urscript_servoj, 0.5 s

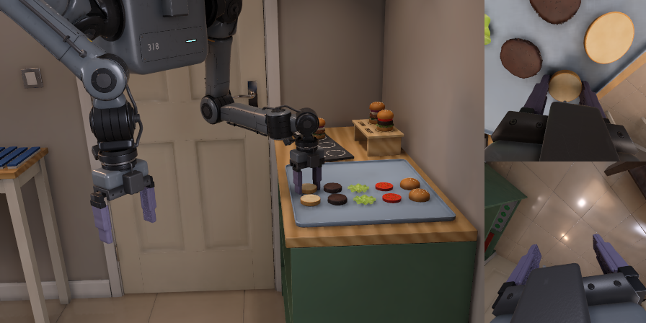R joints -46 123 10 122 -44 0 138, 353 -402 1045, 0 0 -100, 0 -100 0, 94. L joints -17 5 -6 111 44 -95 -62, 314 283 879, 0 0 -100, -43 -90 0, 54. Torso joints 584. Base. Camera 1095 -907 1460, -62 71 -33, 76 64 -6
servoj([-0.8048, 2.1480, 0.1703, 2.1214, -0.7678, 0.0024, 2.4130]) # right
rq_move(0) # right
servoj([-0.3034, 0.0905, -0.1080, 1.9429, 0.7701, -1.6526, -1.0864]) # left
rq_move(107) # left
set_torso([0.584])
set_base([0.000, 0.000, 0.0000])

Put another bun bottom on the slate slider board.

servoj([-0.3060, 0.1541, -0.1445, 2.0084, 0.7671, -1.7210, -1.0326]) # left
rq_move(118) # left
set_base([0.000, 0.000, 0.0002])
